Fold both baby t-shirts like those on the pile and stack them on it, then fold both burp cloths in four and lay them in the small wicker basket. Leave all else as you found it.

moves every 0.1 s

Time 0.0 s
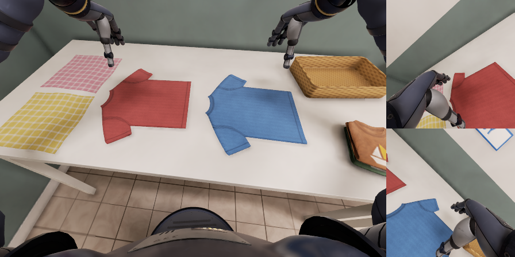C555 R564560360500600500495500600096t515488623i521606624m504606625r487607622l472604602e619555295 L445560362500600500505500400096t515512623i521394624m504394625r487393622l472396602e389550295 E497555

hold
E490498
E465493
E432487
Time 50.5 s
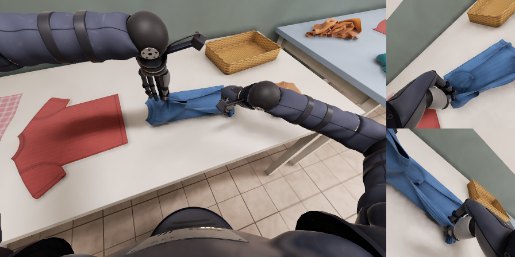C555 R532611352495599513469486594000t516535626i522549625m506550627r487547622l473549610e616580293 L480585341505598483531483406000t514454623i523449626m505454624r487452622l472450610e407530303 E495555

hold
hold
R500498501498500499500 L499500503
R500496503496500498500 L498501506499500499500
R500494505495500498500 L496502509498500499500
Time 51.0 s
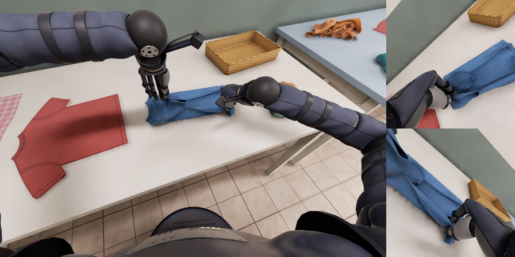C555 R532610353497600509469490594000t516535626i522549625m506550627r487547622l473549610e615579294 L479585343506598482530481407000t514454623i523449626m505454624r487452622l472450610e406530303 E495555

R500492506494500498500 L495503511498500499500
R501492507493500498500 L496503512
R500492506493500498500 L496502512498500500500
R500493504495500498500 L497502509498500500500
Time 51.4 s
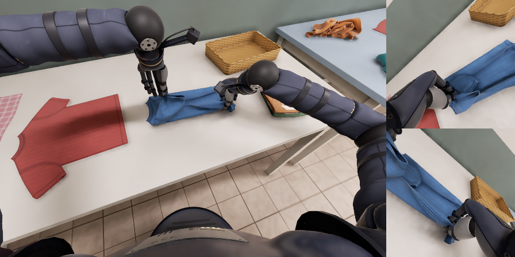C555 R532607355500600499469501595000t516535626i522549625m506550627r487547622l473549610e612576299 L477586348507598479530478407000t514454623i523449626m505454624r487452622l472450610e406532303 E495555

R500494503496500498500 L498501507
L499500504
hold
R500500500
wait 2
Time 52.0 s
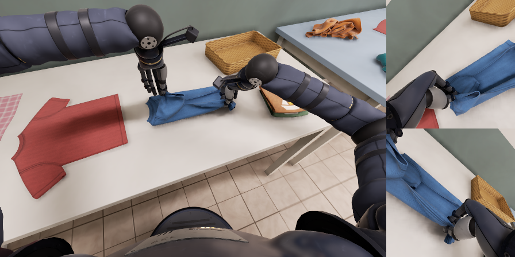C555 R532606356501600497469503595000t516535626i522549625m506550627r487547622l473549610e611575301 L477587349507598479530478407000t514454623i523449626m505454624r487452622l472450610e407532304 E495555

hold
R500500501499500500500 L499502504499500499500
R500500502497500499500 L498504508498500499500
R500500503496500499500 L497505511497500499500
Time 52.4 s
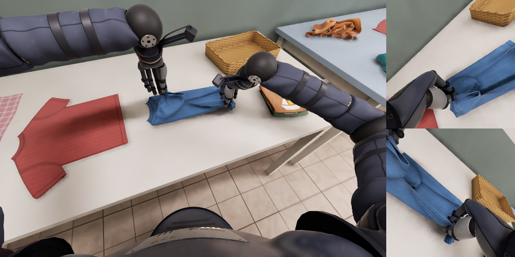C555 R532606356502600494469506595000t516535626i522549625m506550627r487547622l473549610e610575301 L476588352508597477530476408000t514454623i523449626m505454624r487452622l472450610e407533304 E495555

R499501503496500499500 L497507513497500499500
R499501503495500498500 L497509514497500499500
R499501503495500498500 L496511515497500499500
R500502503494500498500 L496512515497500499500
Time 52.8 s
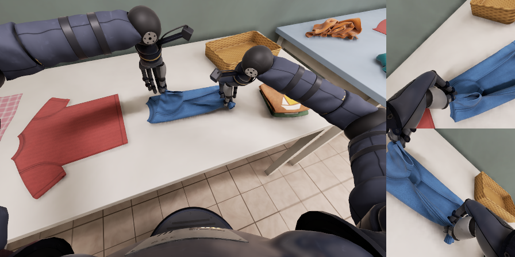C555 R532607357505599486469514594000t516535626i522549625m506550627r487547622l473549610e607574304 L475592358509596472530471409000t514454623i523449626m505454624r487452622l472450610e408536306 E495555

R500503503494500498500 L497514514497500499500
R500504503494500498500 L497515514497500499500e505506503
R500504503493500498500 L497516513497500499500
R500503502494500498500 L498516512497500499500
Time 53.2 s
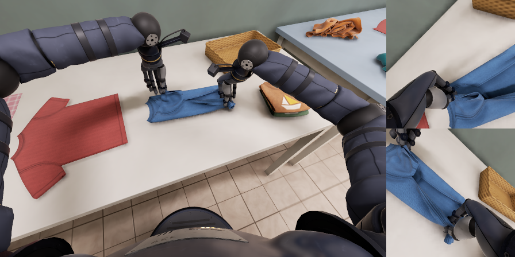C555 R532608358507597476470525592000t516535626i522549625m506550627r487547622l473549610e604574307 L474598364511594467529465411000t514454623i523449626m505453624r487452622l472450610e411540307 E495555

R500503502494500498500 L498517510497500499500
R500504501495499498500i496480490 L498516508498499499500
R500504501496500498500 L499514506499499499500
R501503501497500499500 L499512505499500500500
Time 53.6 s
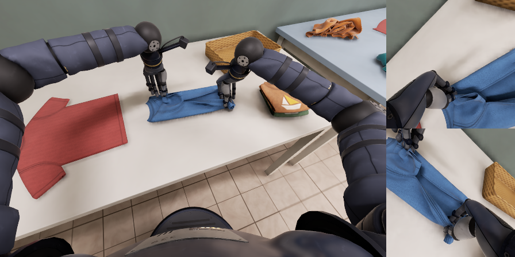C555 R532610359510595469471532590000t516535626i522550626m506550627r487547622l473549610e601573309 L473605367512592464529462412000t514454623i523449626m505453624r487452622l472450610e413544309 E495555

R500503501497500499500 L499509504499500500500
hold
hold
L500500499500500500500
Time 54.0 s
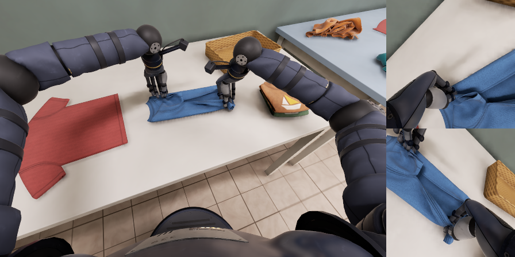C555 R532610359511594467471534589000t516535626i522550626m506550627r487547622l473549610e600574309 L473607368512592463529461412000t514454623i523449626m505453624r487452622l472450610e414546309 E495555

hold
L500500500
hold
hold
L501500497501500500500
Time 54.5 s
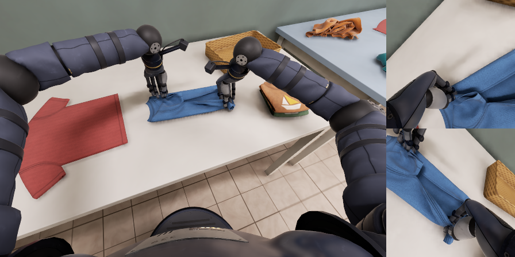C555 R532610359511594468471534589000t516535626i522550626m506550627r487547622l473549610e600573309 L473607368512592463529461412000t514454623i523449626m505453624r487452622l472450610e414546309 E495555

L502501495502500501500
L501501494503500501500
L501501494503500501500
hold
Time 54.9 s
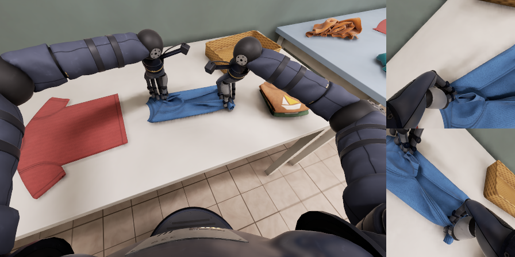C555 R532610359511594468471534589000t516535626i522550626m506550627r487547622l473549610e600573309 L474608365511594467529465411000t514454623i523449626m505453624r487452622l472450610e412546309 E495555

L501500499501500500500
hold
hold
L500500500
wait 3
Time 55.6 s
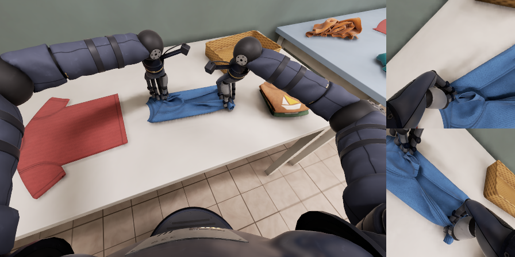C555 R532610359511594468471534589000t516535626i522550626m506550627r487547622l473549610e600573309 L474608365511594468530466411000t514454623i523449626m505453624r487452622l472450610e412546308 E495555

R500500500504500501500t503535484i497483492m499492495r500502500l499502500 L500499500502500501500t504474487i496519492m500505497r500499500l500499500
R500499501507500503500t501517493i498497498m499503498r500507500l499506500 L500499501504500502500t502491495i497506497m499496500r500492500l500494500
R500499501508500503500t499496498i499512501m499515499r499517500l499519500 L500498501505500502500t501511501i498492500m499488501r500486500l499486500
R500500501509500503500t499488499i500518499m499520501r500519501l500521500 L500498501505500501500t502518502i499488500m499485501r500485500l499484500
